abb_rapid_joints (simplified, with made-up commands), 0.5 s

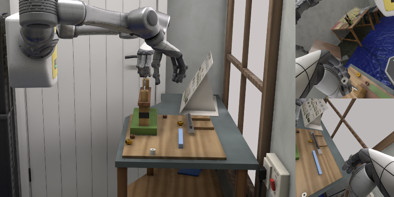R joints 116 108 -115 132 90 -44 22, 524 -398 305, 0 0 -100, 90 43 0, 62, tips 12 12 134, 25 90 135, 7 90 136, -11 90 132. L joints 83 32 -58 106 112 -71 -34, 491 -107 270, -1 -3 -100, 54 84 -3, 13, tips 16 -36 134, 25 -64 135, 6 -65 135, -11 -60 131. Torso joints 717. Camera 232 -1849 609, 15 96 -25, 99 -15 1
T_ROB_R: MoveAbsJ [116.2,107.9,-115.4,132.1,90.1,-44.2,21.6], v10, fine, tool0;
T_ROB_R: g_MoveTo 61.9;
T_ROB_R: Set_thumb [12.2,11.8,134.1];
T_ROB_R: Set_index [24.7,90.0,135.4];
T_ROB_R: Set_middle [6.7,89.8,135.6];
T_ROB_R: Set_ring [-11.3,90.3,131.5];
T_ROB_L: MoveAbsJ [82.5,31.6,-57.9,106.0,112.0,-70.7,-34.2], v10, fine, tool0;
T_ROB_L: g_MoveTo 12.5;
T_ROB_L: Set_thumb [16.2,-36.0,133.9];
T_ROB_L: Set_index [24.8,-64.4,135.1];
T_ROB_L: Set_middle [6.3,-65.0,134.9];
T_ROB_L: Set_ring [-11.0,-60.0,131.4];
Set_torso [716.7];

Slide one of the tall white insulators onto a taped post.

T_ROB_R: MoveAbsJ [116.3,107.9,-115.5,132.1,90.1,-44.3,21.6], v10, fine, tool0;
T_ROB_R: Set_thumb [12.4,11.9,134.1];
T_ROB_R: Set_index [24.7,89.9,135.4];
T_ROB_R: Set_middle [6.7,89.6,135.6];
T_ROB_R: Set_ring [-11.2,89.6,131.5];
T_ROB_L: MoveAbsJ [81.8,31.5,-58.4,106.1,111.4,-70.4,-34.6], v20, fine, tool0;
T_ROB_L: g_MoveTo 0.0;
T_ROB_L: Set_thumb [15.1,-45.7,130.9];
T_ROB_L: Set_index [23.9,-57.8,132.5];
T_ROB_L: Set_middle [6.3,-61.1,133.2];
